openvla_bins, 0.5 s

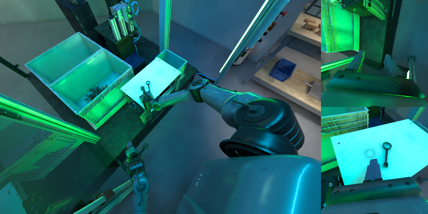R -128 -120 986, -23 -47 85, 86 -50 -4, 0. L -177 258 770, -30 -13 94, 56 78 28, 59. Base. Camera 895, 0 -42 -91

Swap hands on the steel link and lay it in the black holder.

133 125 130 118 126 140 109 128 128 128 128 128 128 160 128 128 128
